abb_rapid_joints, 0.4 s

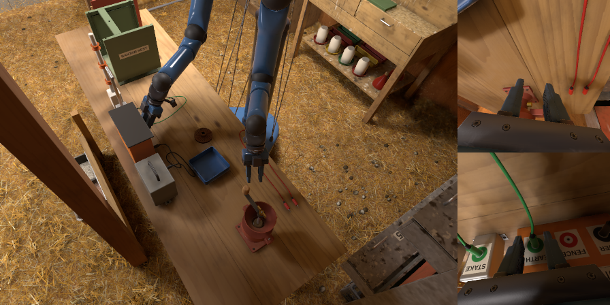R joints -37 27 68 -18 -71 38, 605 92 62, 50 1 -87, -1 100 0, 36. L joints 49 -2 110 -7 -80 15, 351 570 83, 22 44 -87, -90 43 0, 36. Torso joints 690. Base. Camera 763 962 1102, -32 -45 -84, -85 53 4
T_ROB_R: MoveAbsJ [-36.6,26.5,68.3,-18.1,-70.5,38.2], vmax, fine, tool0;
T_ROB_R: g_MoveTo 35.6;
T_ROB_L: MoveAbsJ [49.0,-1.7,110.3,-7.4,-79.9,14.8], vmax, fine, tool0;
T_ROB_L: g_MoveTo 35.6;
Set_torso [690.0];
Set_base [0.0,0.0,0.0];

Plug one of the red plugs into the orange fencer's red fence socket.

T_ROB_R: MoveAbsJ [-37.8,18.6,88.0,-17.7,-82.2,35.7], vmax, fine, tool0;
T_ROB_L: MoveAbsJ [60.7,3.5,103.3,-8.6,-78.4,16.3], vmax, fine, tool0;
Set_base [0.2,0.0,0.0];
